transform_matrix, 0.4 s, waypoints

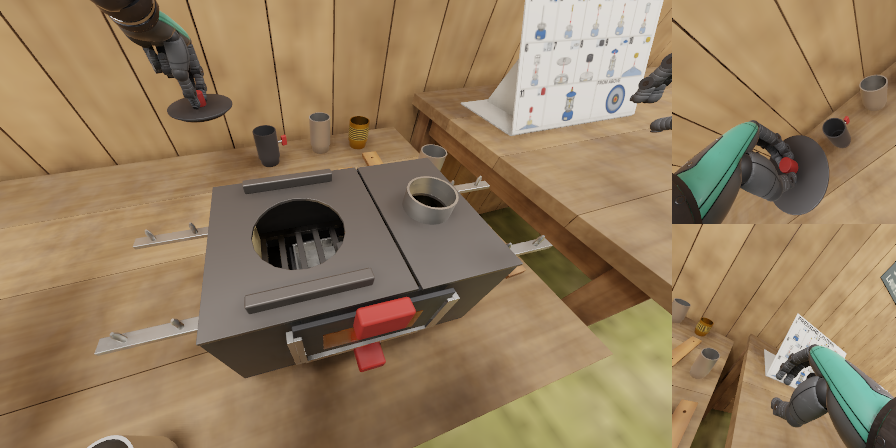R 563 -415 267, 46 1 -89, 89 1 46, 26, tips 14 26 124, 24 67 126, 7 67 125, -10 40 66, -21 39 60. L 761 226 202, 2 -1 -100, -99 -16 -2, 13, tips 15 -29 124, 24 -58 126, 6 -55 125, -10 -43 56, -22 -42 51. Base. Head -3 23. Camera 279 -5 385, 66 -5 -75, -5 -100 2
right matrix: -0.014 0.887 0.461 0.563 1.000 0.008 0.014 -0.415 0.008 0.461 -0.887 0.267; gripper: 0.026; thumb: 0.014 0.026 0.124; index: 0.024 0.067 0.126; middle: 0.007 0.067 0.125; ring: -0.010 0.040 0.066; little: -0.021 0.039 0.060
left matrix: 0.163 -0.986 0.025 0.761 -0.987 -0.164 -0.006 0.226 0.010 -0.023 -1.000 0.202; gripper: 0.013; thumb: 0.015 -0.029 0.124; index: 0.024 -0.058 0.126; middle: 0.006 -0.055 0.125; ring: -0.010 -0.043 0.056; little: -0.022 -0.042 0.051
base: 0.000 0.000 0.000
head: -0.051 0.401

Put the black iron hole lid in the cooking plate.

right matrix: -0.014 0.887 0.462 0.563 1.000 0.008 0.014 -0.415 0.009 0.462 -0.887 0.267; thumb: 0.015 0.026 0.124; little: -0.021 0.039 0.059
left matrix: 0.141 -0.990 0.025 0.747 -0.990 -0.141 -0.004 0.217 0.008 -0.024 -1.000 0.218; gripper: 0.000; thumb: 0.017 -0.050 0.118; index: 0.022 -0.045 0.121; middle: 0.006 -0.048 0.121; little: -0.021 -0.041 0.051
